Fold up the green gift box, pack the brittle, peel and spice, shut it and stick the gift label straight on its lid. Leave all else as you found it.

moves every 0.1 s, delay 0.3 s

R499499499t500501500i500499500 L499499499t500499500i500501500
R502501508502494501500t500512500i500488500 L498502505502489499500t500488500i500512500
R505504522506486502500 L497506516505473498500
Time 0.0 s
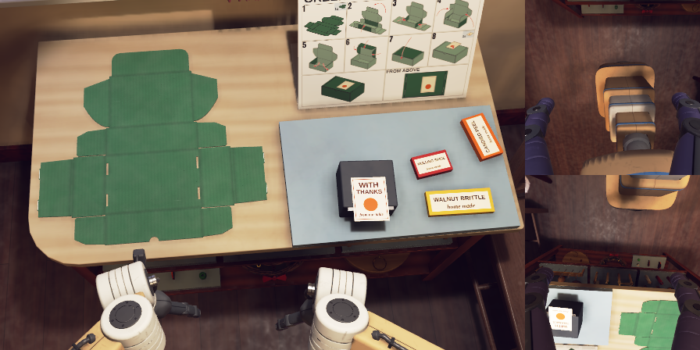C568 R527776291500600500401500488126t500426646i500574647e569704252 L454777292500600500599500512126t500575646i500426647e425707240

R507506532508481502500t500510499i500489499 L496508523507463496500t500489500i500511500
R508507534509479501500t500507499i500490499 L496508524507460495500t500493500i500511500
R508507534510478501500t500506500i500489500e507510512 L495508523507460494500t500494500i500511500
R508506533510479501500t500506500i500488500e509513513 L495508522507461493500t500495500i500511500e489511511
R508506534511479500500t500506500i500488500e508515515 L495509524507460492500t500495500i500511500e490512511
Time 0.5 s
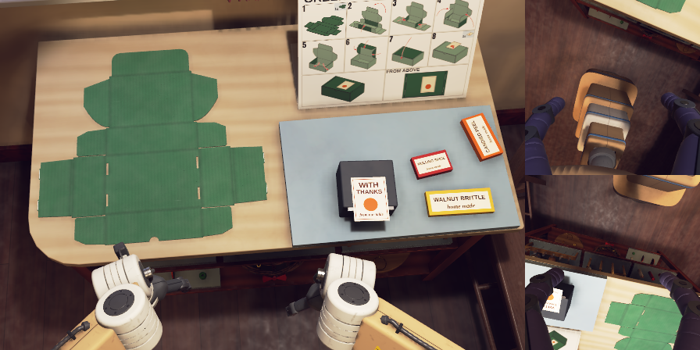C568 R529778300497600506404499470107t500438646i500561647e571706254 L453779299502600506589495545108t500562646i500438647e422710244

R508507534511479499500t500507500i500488500e507515514 L495509524507460491500t500493500i500511500e491514513
R507507534511479499500t500508500i500488500e507515514 L496508523506461489500t500492500i500511500
R508507534511479498500t500508500i500489500e506515513 L495508523506461488500t500492500i500511500
R508506534512480497500t500508500i500495500e505515513 L495509524506462487500t500492500i500512500
R507506534512481497500t500508500i500496500e505516513 L495509524505462486500t500492500i500512500
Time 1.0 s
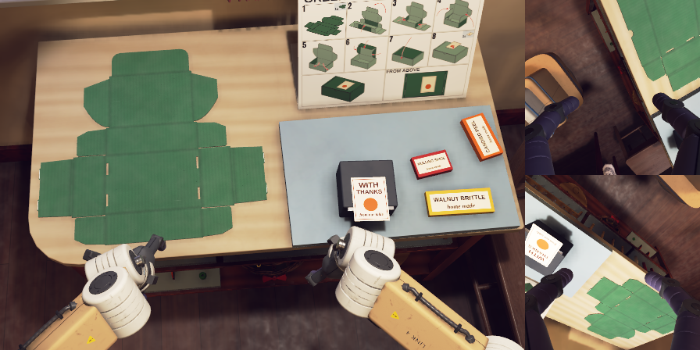C568 R534783322490597522427508432077t500449646i500543647e575712261 L450785314506597523524476594079t500552646i500456647e416717251

R507506534512480496500t500508500e505518513 L496508524505462484500t500492500i500512500
R508507535513480495500t500502500i500494499e504519513 L496509523505462483500t500489500i500513500
R508507535513481495500t500512498i500479495e503519513 L495509523504463482500t500488500i500507500
R508506534513481495500t500503500i500496500e502520513 L495509524504464481500t500488500i500506500
R507506534514481494500t500514498i500487497 L495508524504464480500t500487500i500504500
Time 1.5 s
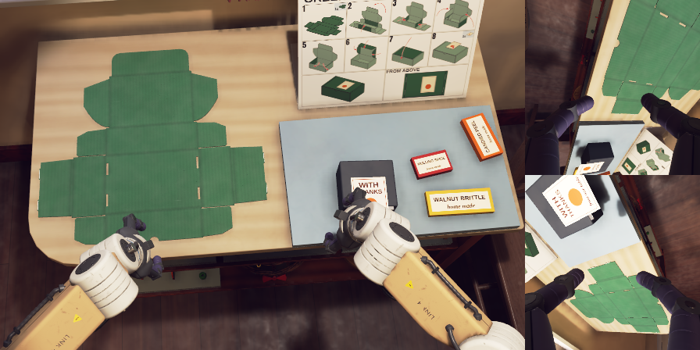C568 R538788342484592537458527413056t500461646i500534647e578720267 L448790329509592537449472582049t500539646i500473647e411725257

R507507534514482493500t500499501i500511502 L495508523504465479500t500496499i500507498
R508506534514482493500e497520513 L495509523504465478500t500488495i500520492
R507506534514482492500e495525515 L495509524503466477500t500495498i500507498
R505504525511488494500i500505501e495520511 L497506517502476483500t500488497i500512495
R502501510505495498500 L498502506502490492500t500503502i500493503
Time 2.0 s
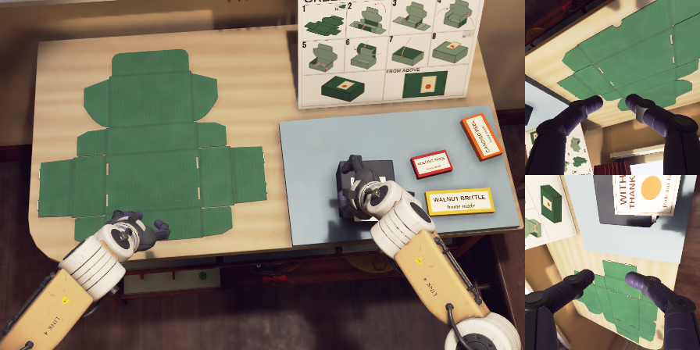C568 R542792362478584550494550414038t500470645i500525645e579729273 L446796343512585551404498527023t500523646i500484646e408736262

Lt500503503i500489504
R499498497501500500500
L500499498500500500500t500501501
hold
hold
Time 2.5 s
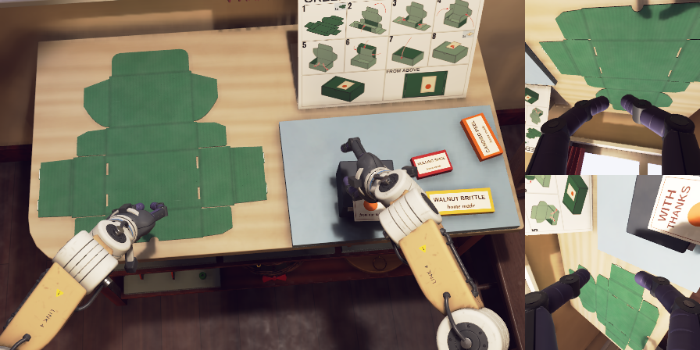C568 R544794371475579556510560421050t500467646i500533647e578736277 L445798349514581557402517499015t500518646i500486646e406742264

R499498498
L499498497
R498497497 L498498496
R498497496 L498498496
L499498497
R499498498
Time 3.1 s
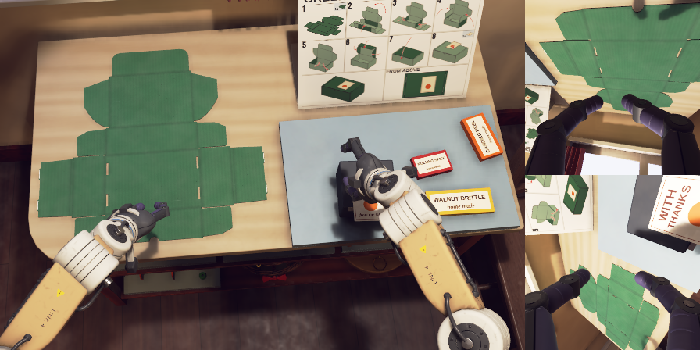C568 R544794371475579556510560421050t500467646i500533647e579736277 L445798349513581557402517499020t500518646i500482647e406742264

hold
hold
B502503500
B507510499
B513519498
B520529497
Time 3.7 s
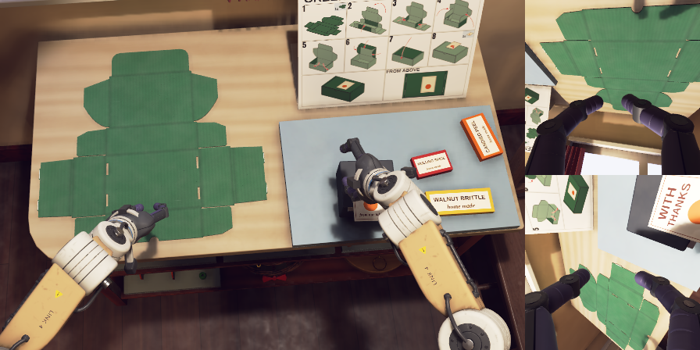C568 R543794370475579556510560421050t500467646i500533647e579736276 L444798349513581557402517499020t500518646i500482647e405742264

B525537496
B529543495
B533548495
B536552495
B537552494
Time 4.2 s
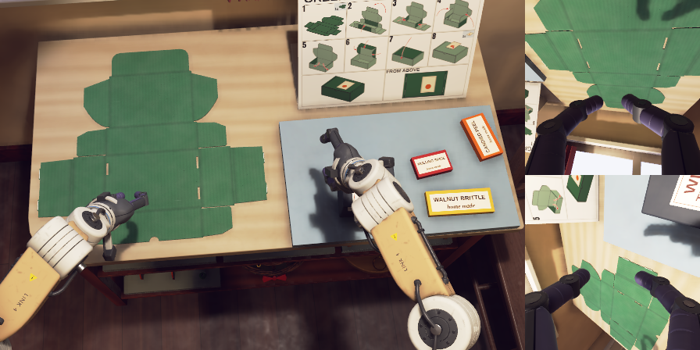C568 R531794377475579557510560421050t500467646i500533647e565736283 L432798356514581557402517499020t500518646i500482647e392742272

B535551494
B534550495
B530543496
B526538496
B521530497
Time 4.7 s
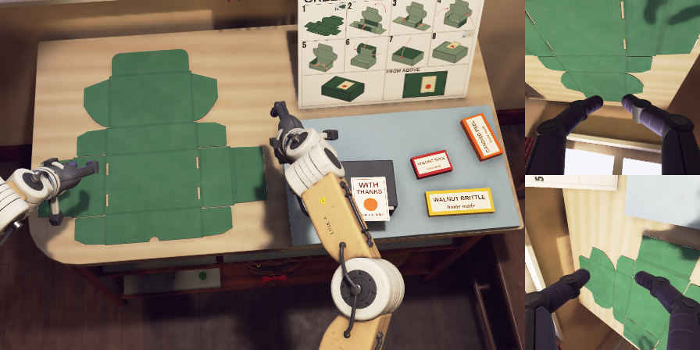C568 R506794392477579557508560420050t500467646i500533647e538736297 L406798373515581556402517502020t500518646i500482647e364742289

B515522498
B507511499
hold
hold
hold
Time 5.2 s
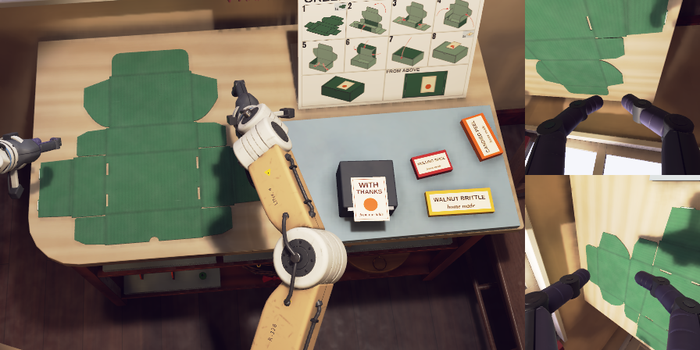C568 R487794402478579557507560420050t500467646i500533647e519736307 L388798385516581556402518503020t500518646i500482647e345742302

hold
hold
hold
hold
R500500498 L499501498
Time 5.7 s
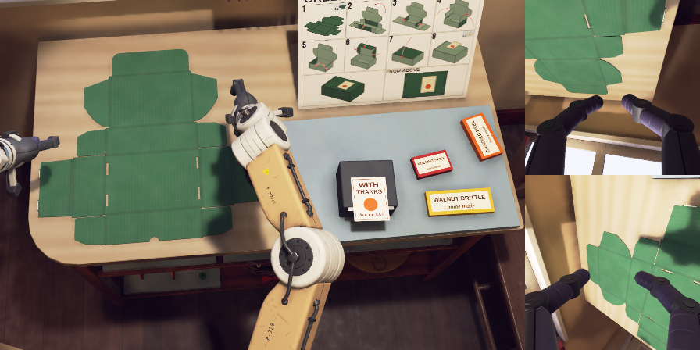C568 R487794403477579557507560420050t500467646i500533647e518736307 L387798386516581556402517503020t500518646i500482647e344742302

R499507498e497514505 L499507499e503515503
R499515499e498524506 L499515499e502527505
R500522499e499529506 L499522498e501532506
R499525498500500500500e500531506 L499526498e500534506
R499525498e500531506 L499525498500500500500e500533505
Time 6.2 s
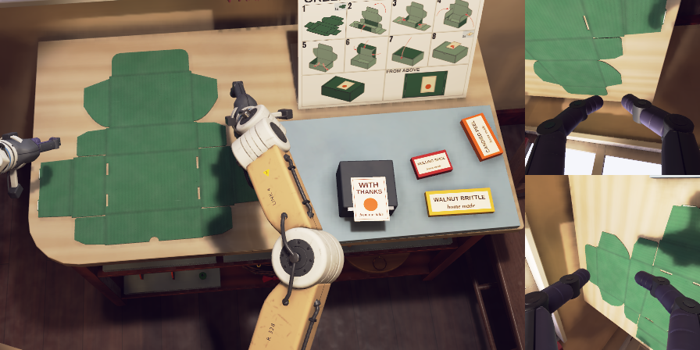C568 R487796402477579557507560420050t500467646i500533647e519738307 L388801385516581556402517503020t500518646i500482647e344745303

R499522498e499529506 L499523498e501531505
R499520498e499528505 L499521498e501529505
R500521498e499528506 L500521498e501529505
R499519498e499526505 L500519498e502527504
R499517498e499526505 L499517498e502526504
